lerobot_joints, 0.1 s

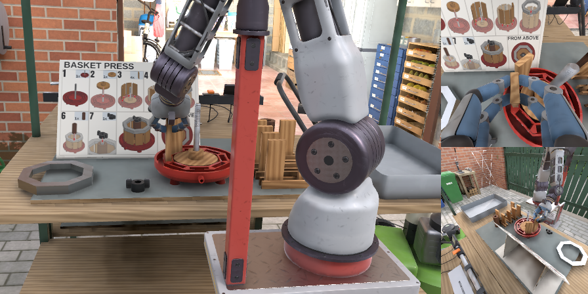R joints -49 15 136 -104 37 -128, 723 275 165, 78 0 -63, 0 -100 1, 7, tips 18 -11 145, 18 12 146, -18 12 145, -18 -11 145. Torso joints 404. Base. Camera -410 334 472, 94 -16 -31, -16 -99 5
{"j1.pos": -48.6, "j2.pos": 15.3, "j3.pos": 135.8, "j4.pos": -104.1, "j5.pos": 37.0, "j6.pos": -127.5, "grip.pos": 5, "thumb_x.pos": 18.2, "thumb_y.pos": -10.8, "thumb_z.pos": 145.2, "index_x.pos": 18.4, "index_y.pos": 12.0, "index_z.pos": 145.9, "middle_x.pos": -18.4, "middle_y.pos": 11.9, "middle_z.pos": 145.5, "ring_x.pos": -18.4, "ring_y.pos": -11.0, "ring_z.pos": 145.3, "t1.pos": 404.0, "forward.pos": 0.0, "left.pos": 0.0, "turn_left.pos": 0.0}

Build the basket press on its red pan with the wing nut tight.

{"j1.pos": -47.3, "j2.pos": 15.5, "j3.pos": 134.6, "j4.pos": -102.0, "j5.pos": 34.6, "j6.pos": -130.5, "grip.pos": 0, "thumb_x.pos": 17.8, "thumb_y.pos": 19.3, "thumb_z.pos": 126.1, "index_x.pos": 18.4, "index_y.pos": -32.8, "index_z.pos": 111.9, "middle_x.pos": -18.4, "middle_y.pos": -31.1, "middle_z.pos": 113.5, "ring_x.pos": -18.4, "ring_y.pos": 31.7, "ring_z.pos": 113.5, "t1.pos": 404.0, "forward.pos": 0.0, "left.pos": 0.2, "turn_left.pos": 0.0}
